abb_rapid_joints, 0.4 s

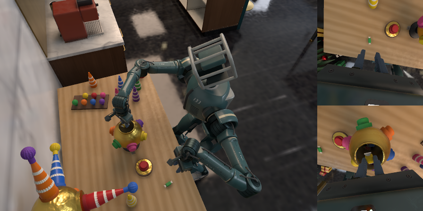R joints 105 6 -90 63 -77 98 -152, 522 2 248, 0 1 -100, 50 -87 0, 19. L joints 125 85 -94 130 103 -101 46, 334 338 268, 24 -1 -97, -1 -100 1, 29. Torso joints 334. Base. Camera 530 688 1334, -17 -56 -81, -95 30 -1
T_ROB_R: MoveAbsJ [105.1,5.9,-90.2,63.2,-76.9,97.7,-151.9], vmax, fine, tool0;
T_ROB_R: g_MoveTo 19.2;
T_ROB_L: MoveAbsJ [125.2,85.4,-94.3,130.0,102.6,-101.2,45.5], vmax, fine, tool0;
T_ROB_L: g_MoveTo 29.1;
Set_torso [334.0];
Set_base [0.0,0.0,0.0];

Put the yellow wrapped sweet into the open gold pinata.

T_ROB_R: MoveAbsJ [101.2,7.2,-94.0,67.5,-78.6,91.6,-149.8], vmax, fine, tool0;
T_ROB_R: g_MoveTo 16.2;
T_ROB_L: MoveAbsJ [125.3,85.4,-94.3,129.9,102.7,-101.4,45.5], vmax, fine, tool0;
Set_torso [333.0];
Set_base [-0.2,0.0,0.0];
